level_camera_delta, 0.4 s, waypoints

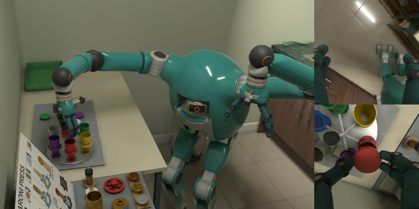R -313 776 1150, 1 100 1, 67 0 -74, 42, tips 0 -30 145, 12 29 146, -12 29 146. L 326 601 973, 0 100 0, -84 0 54, 126, tips 0 75 145, 12 -74 147, -12 -74 147. Base. Camera 1692, 2 49 87, 100 -5 0

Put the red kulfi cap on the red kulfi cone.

R500504500499500500485t500515496i500488497m500488497 L500500500
